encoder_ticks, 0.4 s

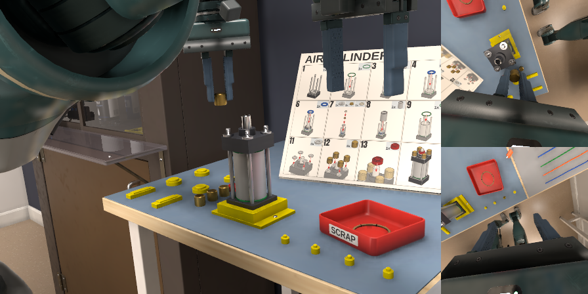R joints 126 62 -112 124 -71 89 -108, 362 -248 251, 1 0 -100, -23 -97 0, 78. L joints 105 26 -97 103 -77 87 128, 421 62 222, 0 0 -100, -79 61 0, 20. Torso joints 412. Base. Camera -113 -530 310, 65 73 -22, 73 -68 -8
3484,2749,768,3455,1236,3063,820,78,3248,2343,948,3217,1177,3043,3507,20,412,0,0,2048

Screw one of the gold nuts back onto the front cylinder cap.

3485,2749,768,3455,1236,3063,821,78,3231,2319,910,3203,1158,2999,3823,15,412,0,0,2048
